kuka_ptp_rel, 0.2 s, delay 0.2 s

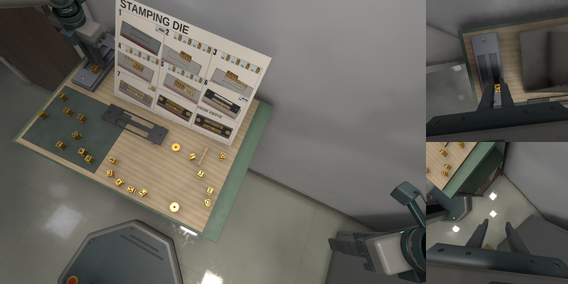R joints 99 74 -89 109 95 -97 -2, 511 -475 205, 0 1 -100, 61 -79 0, 50. L joints 89 46 -100 82 91 -79 39, 682 355 58, 0 -1 -100, 5 -100 1, 15. Torso joints 729. Base. Camera 381 -155 717, 35 7 -94, 46 -88 10

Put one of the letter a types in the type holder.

L: PTP_REL {A1 -0.07, A2 -0.23, A3 -0.06, A4 -0.21, A5 -0.16, A6 -0.16, A7 0.11}
L: GRIP(0.0)
